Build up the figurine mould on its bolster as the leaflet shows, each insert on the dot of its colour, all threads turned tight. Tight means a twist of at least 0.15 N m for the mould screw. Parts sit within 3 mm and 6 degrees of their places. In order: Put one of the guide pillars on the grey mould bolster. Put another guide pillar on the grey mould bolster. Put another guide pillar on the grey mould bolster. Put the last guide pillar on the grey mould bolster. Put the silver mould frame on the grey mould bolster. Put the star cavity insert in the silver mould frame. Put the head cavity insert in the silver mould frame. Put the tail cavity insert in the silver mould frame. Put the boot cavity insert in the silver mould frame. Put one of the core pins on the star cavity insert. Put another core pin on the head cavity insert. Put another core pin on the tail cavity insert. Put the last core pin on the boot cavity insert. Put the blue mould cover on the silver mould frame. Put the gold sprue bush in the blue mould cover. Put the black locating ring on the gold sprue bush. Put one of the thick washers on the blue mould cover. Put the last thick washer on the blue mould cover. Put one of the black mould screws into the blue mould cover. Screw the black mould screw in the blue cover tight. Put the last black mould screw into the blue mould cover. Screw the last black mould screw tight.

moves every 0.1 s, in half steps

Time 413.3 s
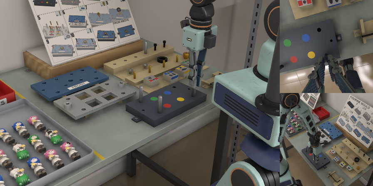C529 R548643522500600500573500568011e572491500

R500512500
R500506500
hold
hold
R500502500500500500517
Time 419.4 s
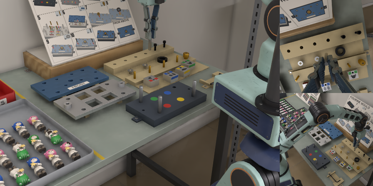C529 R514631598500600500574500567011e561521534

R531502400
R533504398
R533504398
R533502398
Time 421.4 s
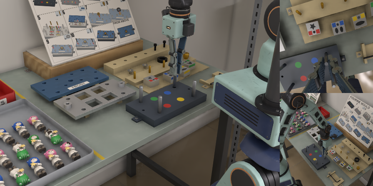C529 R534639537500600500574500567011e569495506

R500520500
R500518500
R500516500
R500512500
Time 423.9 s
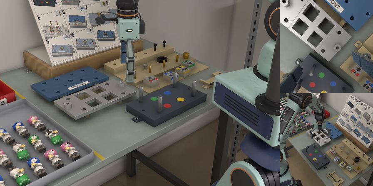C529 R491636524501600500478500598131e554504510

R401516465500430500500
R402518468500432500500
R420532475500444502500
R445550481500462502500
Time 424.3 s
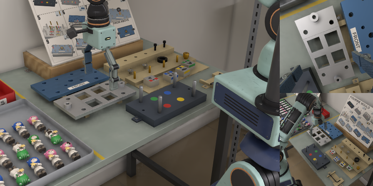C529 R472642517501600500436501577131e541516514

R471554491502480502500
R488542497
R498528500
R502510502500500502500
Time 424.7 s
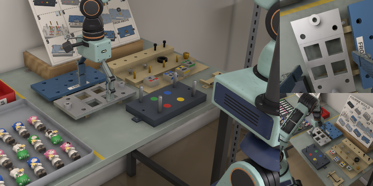C529 R469650516501600500432500573131e535523515

R502502500
hold
hold
R500512500
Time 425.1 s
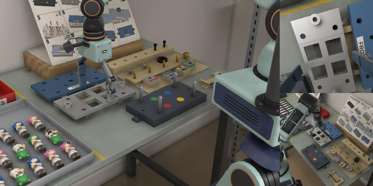C529 R470651516500600500432500573131e536523515

R498524502500502500500
R498522502
R500512502
R502506500
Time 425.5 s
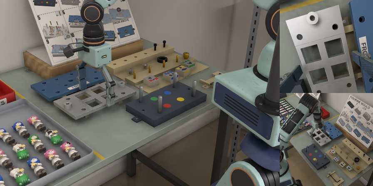C529 R469655516500600500433500574131e534525515

hold
hold
R500498500500500500460
R500500500500500500460
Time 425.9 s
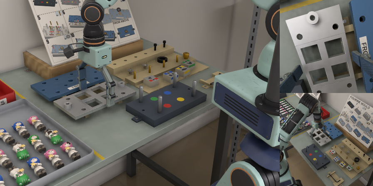C529 R469655516500600500433500574128e534525515

R500500500500500500460
R500500500500500500460
R500500500500500500490
R500500500500500500490
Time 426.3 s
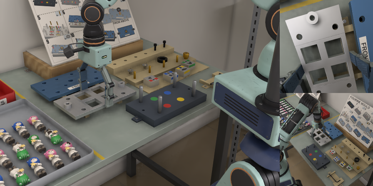C529 R469655517500600500433500574119e534525515

R500500500500500500490
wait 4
R500486500
R500468500
R506434501
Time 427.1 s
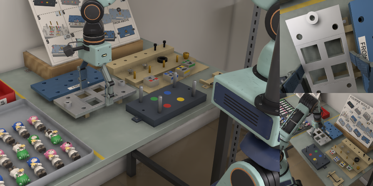C529 R469652516500600500433500574119e535523515

R520410500
R550416500
R578438499
R598464500
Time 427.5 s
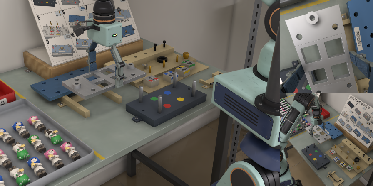C529 R480637516499600500432499574119e547510512

R606480501
R610488499
R608490499
R608490499
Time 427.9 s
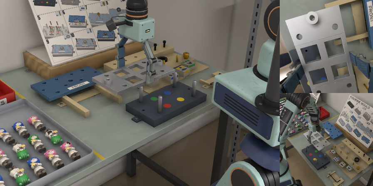C529 R503634517499600500432499574119e562499509

R606490501
R594492500
R578498501
R550510500
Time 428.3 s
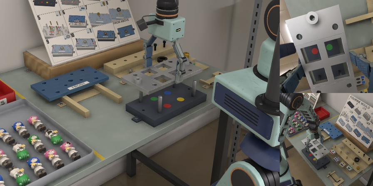C529 R524633517499600500432499574119e574492503

R522518500
R504512500
hold
hold
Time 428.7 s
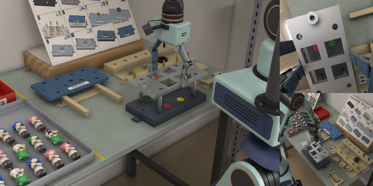C529 R527637517500600500432500574119e573493505

hold
R500504500
R500512502
R500516500
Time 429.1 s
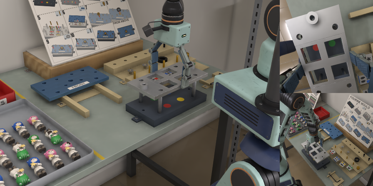C529 R527638517500600500433500574119e572494506

R500518500
R502524500
R500530500
R500532498
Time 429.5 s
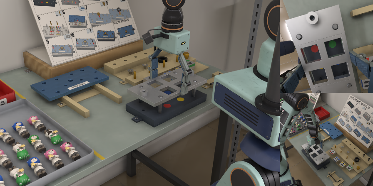C529 R527644517500600500432500574119e567497509

R500530498
R500530500
R500528500
R500522500
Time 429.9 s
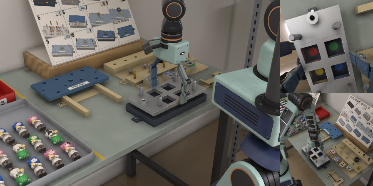C529 R527652517500600500433500574119e561501512

R500510500
R502502498
R500498498
R500498500
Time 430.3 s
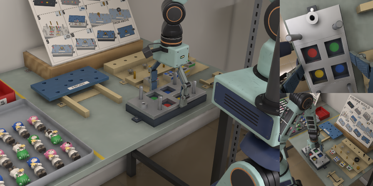C529 R527654517500600500432500574119e559502512

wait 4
R500500500
hold
hold
R498504502500500500511
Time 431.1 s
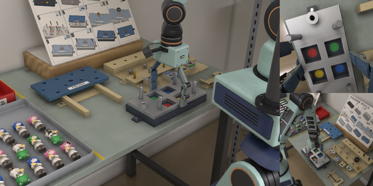C529 R527654517500600500433500574119e559502512

hold
R500504500
hold
R502490500
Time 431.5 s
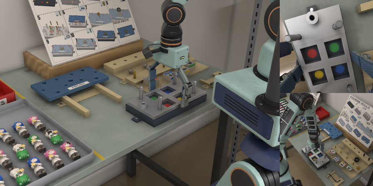C529 R527654517500600500433500574131e558503513

R500474500
R495464514500500500460
R489462539500500500460
R480470567500502500460
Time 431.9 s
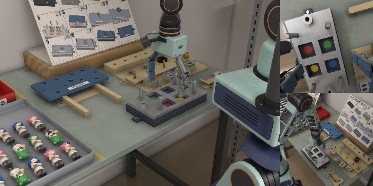C529 R525648521500600501432500574124e565500512

R473484584498504500460
R468492594498504500460
R470494594500504500460
R473496586502502500468
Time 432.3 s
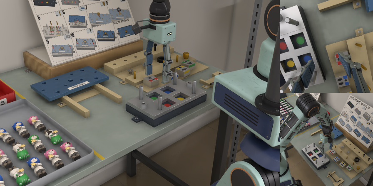C529 R519645540500600499435501576070e569505522

R476500574502502500500
R481508555
R492518527
R497518508
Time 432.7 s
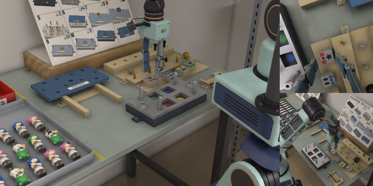C529 R515647552501600499435501576052e568511528

hold
R500502500
hold
hold
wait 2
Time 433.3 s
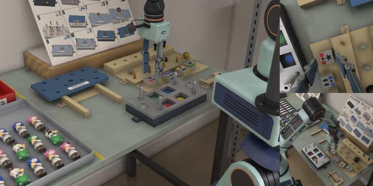C529 R515648552500600500435500576052e567512528

R500498500
R500496500
hold
R500500500
hold
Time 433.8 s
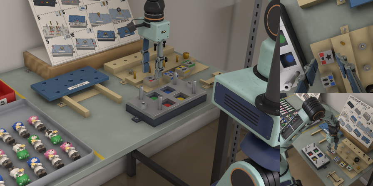C529 R515647552500600500435500576052e567511528

R500504500
R500518500500502500500
R498530500
R498526502
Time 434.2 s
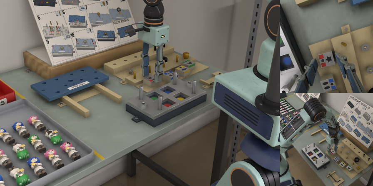C529 R514652552500600500436500577052e566513529

R500514502
hold
hold
R500500500500500500460
R500500500500500500460
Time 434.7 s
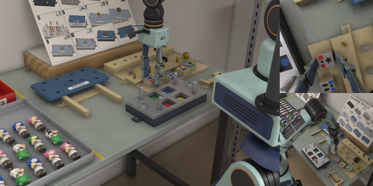C529 R515653552500600500436500577052e565514530

R500500500500500500460
R500500500500500500460
R500500500500500500490
R500500500500500500490
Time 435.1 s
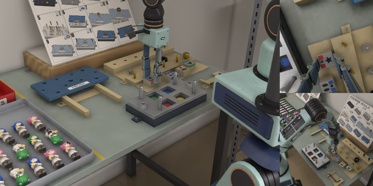C529 R515653552500600500436500577039e565514530

R500500500500500500490
hold
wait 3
R500486500
R500468498500502500500
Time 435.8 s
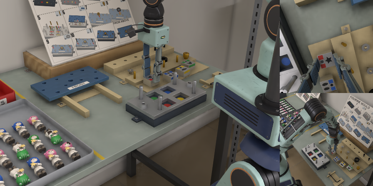C529 R515651552500600500436500577039e565514530

R501448490500518500500
R504440482500536500500
R507458470500554500500
R509482463498570500500
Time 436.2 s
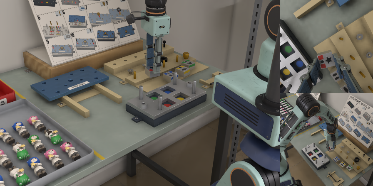C529 R515641549500600501457499590039e567506522

R509496461498576500500
R509498461500576500500
R510496459500576500500
R507494460500576500500
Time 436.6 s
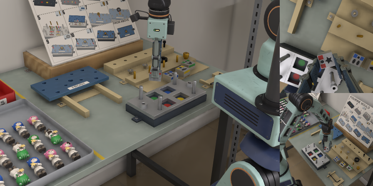C529 R518640539500600501521500598039e564501513

R509496461498576500500
R509496461498578500500
R509496461498578500500
R510496459500578500500
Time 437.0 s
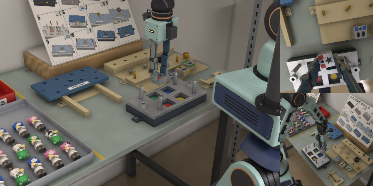C529 R520640531500600500567500574039e561497504

R510496459500576500500
R507496460500576500500
R509496461498576500500
R509496461498576500500
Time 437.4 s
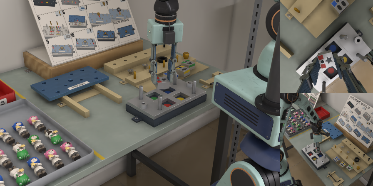C529 R522639522500600500597500525039e559494495

R509496461500576500500e501490468
R509496461500576500500
R509496461498578500500
R509496461498578500500
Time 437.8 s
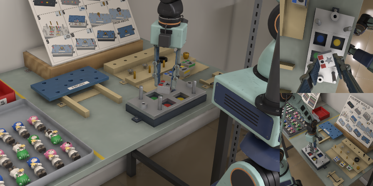C529 R524638513500600500594500467039e559492488

R509498463500572500500
R509502467500564500500
R504512478500542500500
R501522490500520500500
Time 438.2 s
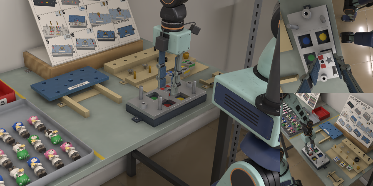C529 R526640506500600500569500428039e558491482

hold
R502504500
hold
R500500500
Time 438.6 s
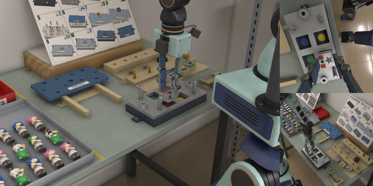C529 R526641506500600500568500427039e556492483

R498502500
R500508498500502500500
R500516498
R500522498
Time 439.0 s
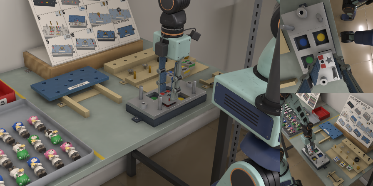C529 R526644506500600500567500426039e554493484

R500522500
R500520500
R500518500
R500510500
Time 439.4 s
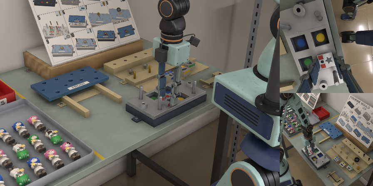C529 R526648506500600500567500426039e551496487

hold
hold
R500504500500500500510
R500504500500500500508
hold
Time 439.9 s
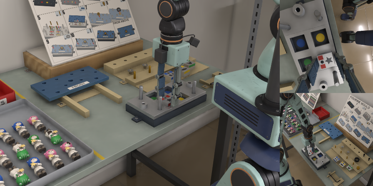C529 R526648506500600500567500426047e550496487

R502500500
R500490500
R500476500
R502454504
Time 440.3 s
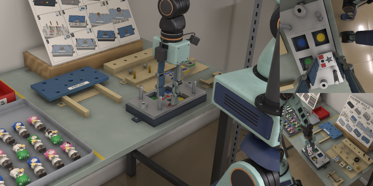C529 R526646506500600500567500426047e552495485

R503430510
R509428531500500500505
R521448562
R527476587
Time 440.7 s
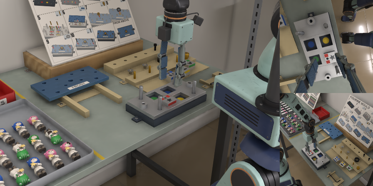C529 R528632513499600500568501426052e564489482

R530502595
R532514597
R532518597
R530518595
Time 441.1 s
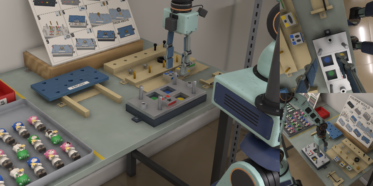C529 R534634531500600499568500426052e562492493

R532518597
R532516597502498498500
R530516595
R530518595
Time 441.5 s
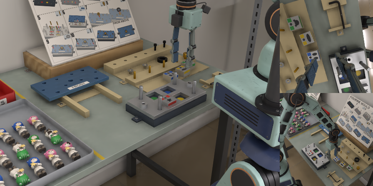C529 R541638555500600499568499427052e561498506

R532518595
R532516597
R530516595
R527518587
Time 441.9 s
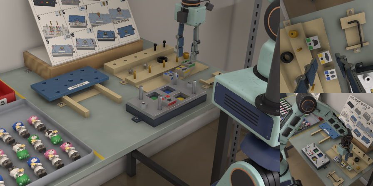C529 R548642576500600499568499427052e562507520

R524520574
R518520552
R508524525
R501520506502498500500
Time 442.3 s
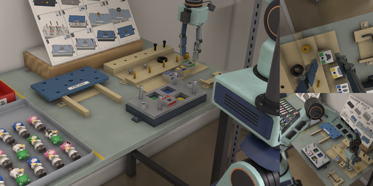C529 R551646588500600499568499427052e563514528

R500508502
R500500500502500500500
R500500500
R500500500
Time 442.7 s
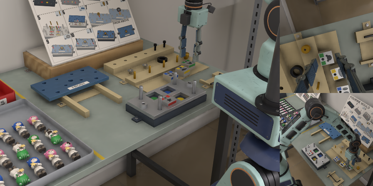C529 R551647588500600500569500427052e563514529

R500506500
R498512498500502500500
R496518498500504500500
R498522498
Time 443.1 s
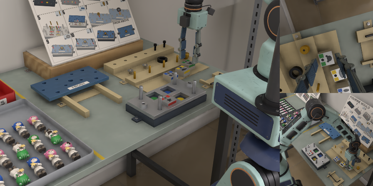C529 R551650588500600500567500426052e562515529

R500518500
R500514500
R500508500
hold
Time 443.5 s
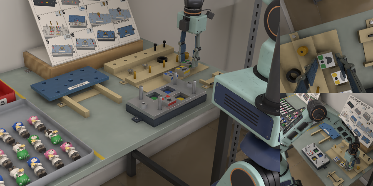C529 R551653588500600500567500426052e561517531

hold
R500500500500500500460
R498500500500500500460
R500500500500500500460
R500500500500500500460
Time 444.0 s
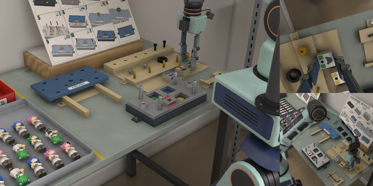C529 R551653588500600500567500426040e561517531

R500500500500500500490
R500500500500500500490
R500500500500500500490
hold
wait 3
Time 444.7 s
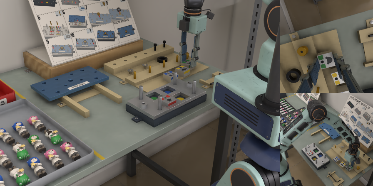C529 R551653588500600500567500426039e561517531

R500484500
R498468498
R493446485
R485434469
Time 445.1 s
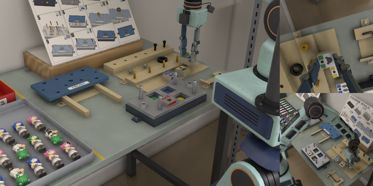C529 R550645586500600500567500426039e562513527

R471444441
R459462420
R453474412
R456474410
